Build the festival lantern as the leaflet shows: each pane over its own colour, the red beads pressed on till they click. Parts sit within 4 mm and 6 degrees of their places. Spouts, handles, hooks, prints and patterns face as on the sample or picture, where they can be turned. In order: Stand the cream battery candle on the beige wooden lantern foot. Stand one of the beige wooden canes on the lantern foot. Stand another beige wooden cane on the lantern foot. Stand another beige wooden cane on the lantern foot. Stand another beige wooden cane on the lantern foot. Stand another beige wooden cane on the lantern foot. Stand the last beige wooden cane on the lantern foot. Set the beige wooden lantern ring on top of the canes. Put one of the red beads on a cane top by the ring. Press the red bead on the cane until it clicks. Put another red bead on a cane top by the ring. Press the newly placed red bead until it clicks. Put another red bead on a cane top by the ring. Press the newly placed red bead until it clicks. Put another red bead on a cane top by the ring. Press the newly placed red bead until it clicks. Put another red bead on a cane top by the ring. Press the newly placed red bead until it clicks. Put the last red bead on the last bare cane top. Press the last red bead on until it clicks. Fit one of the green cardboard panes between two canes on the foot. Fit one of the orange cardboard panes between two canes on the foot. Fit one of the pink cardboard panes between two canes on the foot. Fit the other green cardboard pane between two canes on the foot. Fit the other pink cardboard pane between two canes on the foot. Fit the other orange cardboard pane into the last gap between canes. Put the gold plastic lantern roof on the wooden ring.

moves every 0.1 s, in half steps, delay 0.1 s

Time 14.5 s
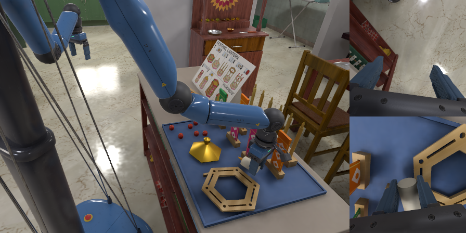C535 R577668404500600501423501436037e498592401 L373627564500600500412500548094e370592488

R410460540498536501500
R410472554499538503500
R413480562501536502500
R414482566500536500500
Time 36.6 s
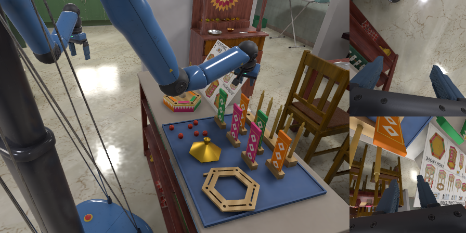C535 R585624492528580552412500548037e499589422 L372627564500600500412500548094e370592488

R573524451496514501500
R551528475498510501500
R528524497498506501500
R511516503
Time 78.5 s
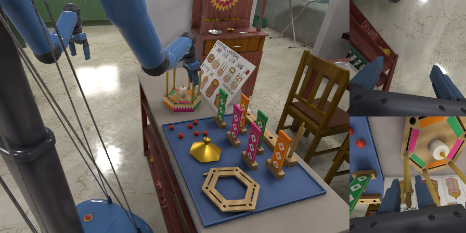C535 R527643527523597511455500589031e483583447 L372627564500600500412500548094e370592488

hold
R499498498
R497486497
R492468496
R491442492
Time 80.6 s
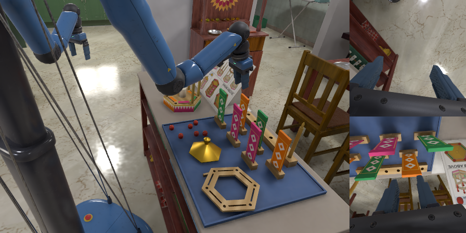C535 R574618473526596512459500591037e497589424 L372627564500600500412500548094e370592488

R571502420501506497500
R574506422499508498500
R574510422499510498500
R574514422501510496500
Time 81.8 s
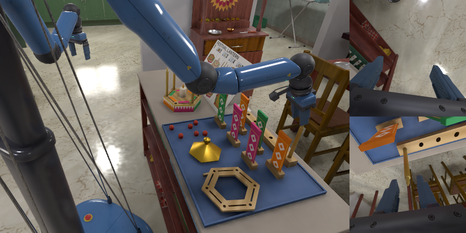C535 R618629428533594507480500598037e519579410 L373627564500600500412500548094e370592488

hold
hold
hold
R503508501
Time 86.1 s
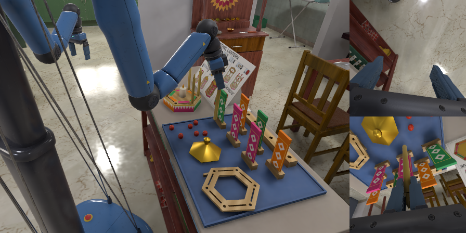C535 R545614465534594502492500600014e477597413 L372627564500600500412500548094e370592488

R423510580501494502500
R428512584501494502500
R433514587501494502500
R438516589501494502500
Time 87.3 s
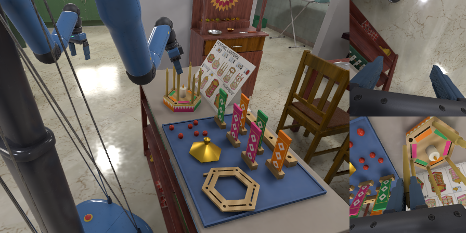C535 R507627522533594506481501598014e472589441 L372628564500600500412500548094e370592488

R494530514
R499518503
R500506500500500500500
hold
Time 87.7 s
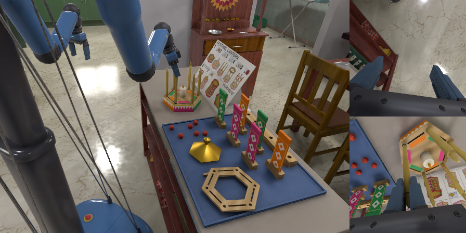C535 R505632526533594507480500598014e471588444 L372627564500600500412500548094e370592488

hold
R502502499
R502506499
R502510499
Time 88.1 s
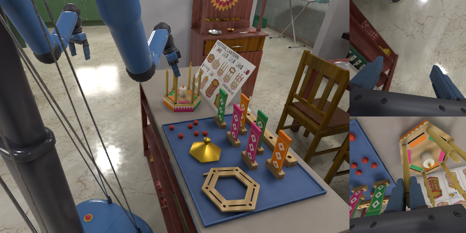C535 R505633526533594507480500598014e471588444 L372628564500600500412500548094e370592488

R502512499
R500516500
R499520498
R500526500
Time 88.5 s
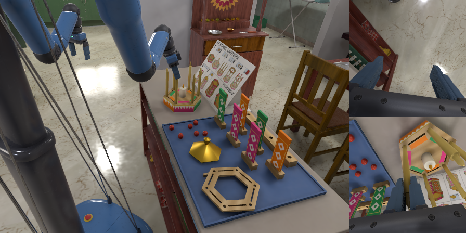C535 R505635526533594507480500598014e471588444 L372627564500600500412500548094e370592488

R500532500
R502536499
R502536499
R502534499
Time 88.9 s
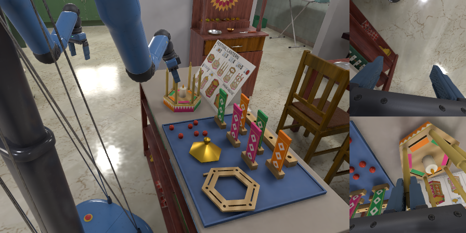C535 R505641526533594507480500598014e471588443 L372627564500600500412500548094e370592488

R500528500
R500518500
R501518497
hold
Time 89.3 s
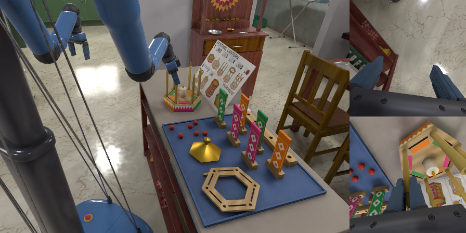C535 R505643526534594507480500598014e471588444 L372627563500600500412500548094e370592488

hold
R502514499
R502510499
R502506499
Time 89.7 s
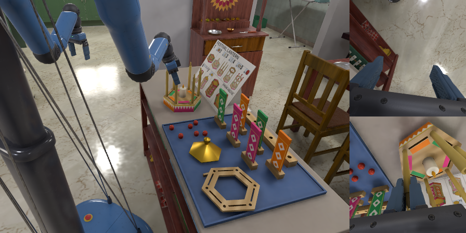C535 R505643526534594507480500598014e471588443 L372627564500600500412500548094e370592488

R502502499500500500517
hold
R499500498
hold
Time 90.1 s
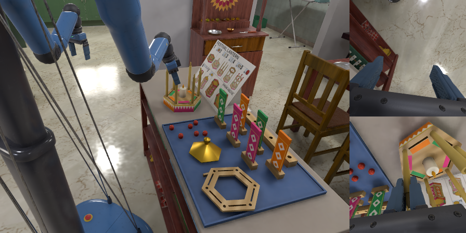C535 R505643526533594506480500598020e471588443 L372627564500600500412500548094e370592488

R500500500
hold
R500496500
R496486499
R488472495
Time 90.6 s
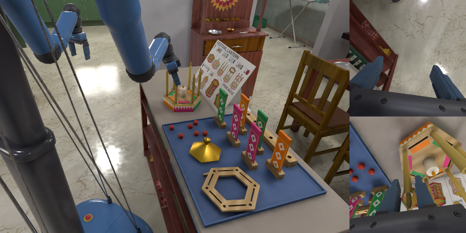C535 R505643526533594507480500598031e471588443 L372627564500600500412500548094e370592488

R478450490500498500500
R469436481499494503500
R457444457498486507500
R449464432497476509500
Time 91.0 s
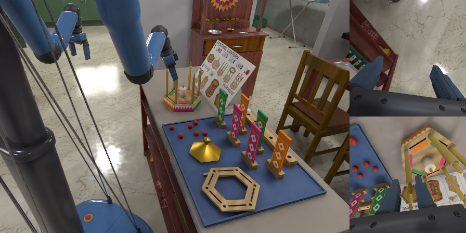C535 R501633523533594507478500598031e469589441 L372628564500600500412500548094e370592488

R458482415497470509500
R473496404495468510533
R504508402494472508500
R535518407494478506500
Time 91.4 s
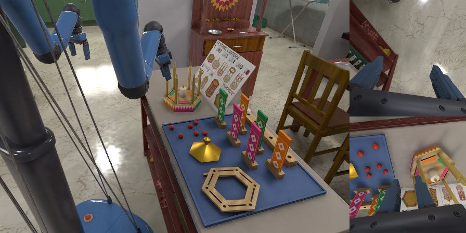C535 R492628506524596511458500591031e466596424 L372627564500600500412500548094e370592488

R554522413494482506500
R560522418496482506500
R562522417495484504500
R562522417495484504500
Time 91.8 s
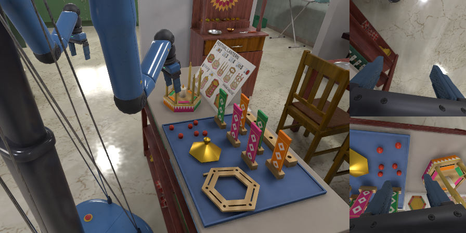C535 R502632487517598511444500583064e466599409 L372627564500600500412500548094e370592488

R560522418497484503500
R559522416497484503500
R562520417495484504500
R562520417495484504500
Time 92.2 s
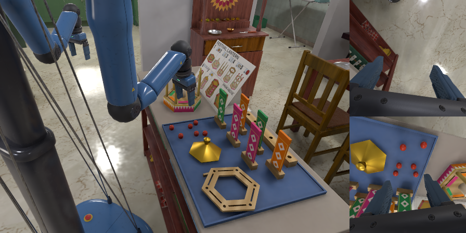C535 R515637468513599511435500576064e463599399 L372627564500600500412500548094e370592488

R560522420495484504500
R560524418495484504500
R561524415494484502500
R561522415494486502500
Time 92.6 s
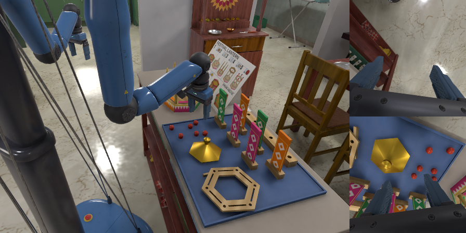C535 R529642450508599509426500567064e461599398 L372627564500600500412500548094e370592488

R559524416494488502500
R559524416494488502500
R558524414494488502500
R557526415494488502500
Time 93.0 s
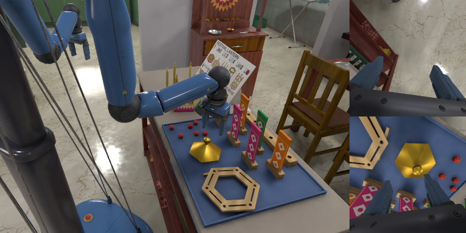C535 R542647431505600507419500559064e464599400 L372627564500600500412500548094e370592488

R557528415494490502500
R557528415496490501500
R556526413496490501500
R553528411494492502500
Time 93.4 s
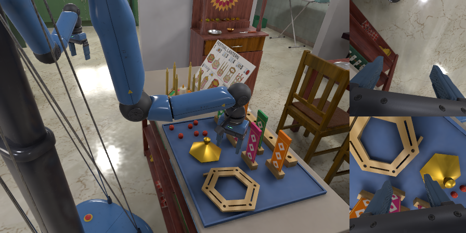C535 R554653413503600505414500551064e473599401 L372627564500600500412500548094e370592488

R555528411494492502500
R555528415494492502500
R549526423496492501500
R540526435496492499500
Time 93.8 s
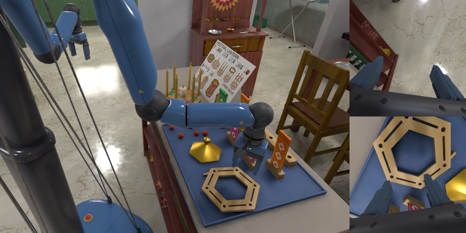C535 R565660393500600502411499546064e486597398 L372627564500600500412500548094e370592488

R526526458
R513524481
R504514494
R502504499
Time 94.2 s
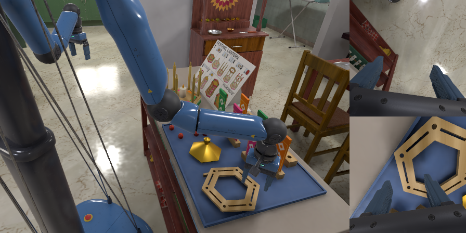C535 R571666383500600501409500543064e493594395 L373627564500600500412500548094e370592488

hold
hold
R500510500
R500520500
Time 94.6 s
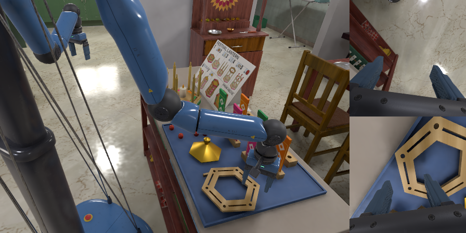C535 R572666383501600500410500543064e493594395 L372627564500600500412500548094e370592488

R500532500
R500542500
R500544500
R500542500500498500500
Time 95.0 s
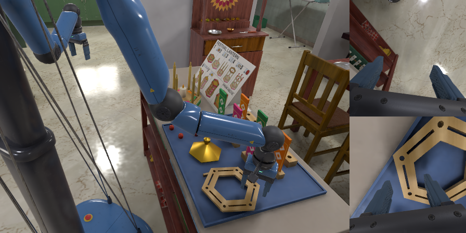C535 R572673383500600500410500543064e495593395 L372627564500600500412500548094e370592488

R500534500
R500524500500500500500
R500510500
hold
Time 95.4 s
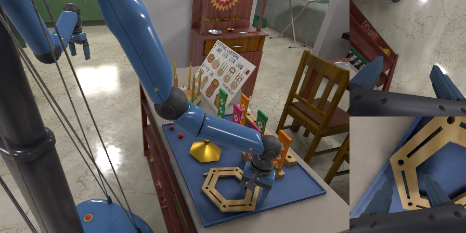C535 R572681383500600500409500542064e498592394 L372627564500600500412500548094e370592488

R499500498500500500462
R499500498
hold
hold
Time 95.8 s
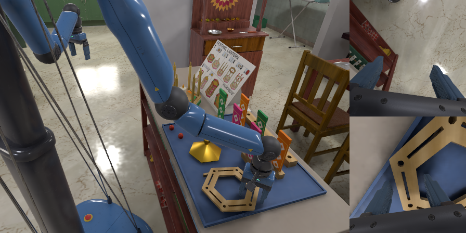C535 R572681383500600500409500542057e499592394 L372627564500600500412500548094e370592488

hold
hold
hold
hold
R501484502
